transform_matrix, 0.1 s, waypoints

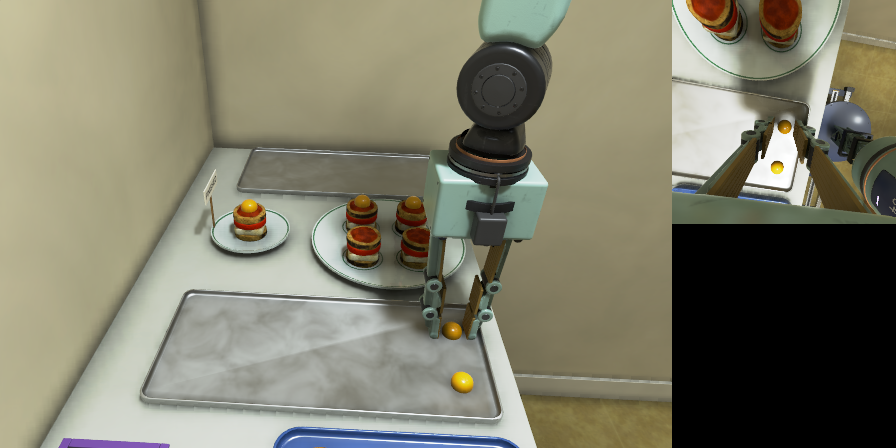R 462 -176 29, 0 0 -100, -100 -3 0, 39. Camera 621 340 521, 2 -83 -55, -100 -4 3
matrix: 0.027 -1.000 0.000 0.462 -1.000 -0.027 0.000 -0.176 0.000 0.000 -1.000 0.029; gripper: 0.039

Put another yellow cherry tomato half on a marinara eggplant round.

matrix: 0.017 -1.000 0.003 0.462 -1.000 -0.017 -0.006 -0.176 0.006 -0.003 -1.000 0.029
